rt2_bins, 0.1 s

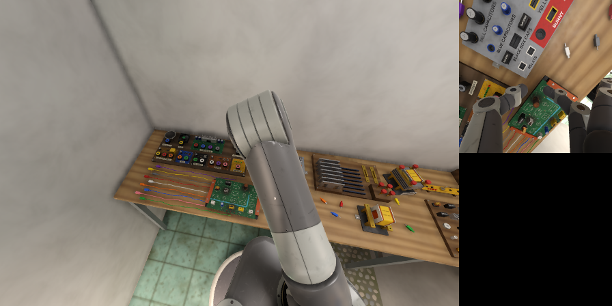R 507 234 138, -2 -3 -100, -72 -70 3, 30, tips 0 -27 176, 30 122 159, 0 25 178, -30 125 157. Base. Head 26 53. Camera 6 190 930, 53 26 -80, 44 -90 0

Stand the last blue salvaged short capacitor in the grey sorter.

0 109 140 128 128 128 137 206 128 128 128 128 128 128 128 128 128 128 128 128 128 128 128 128 128
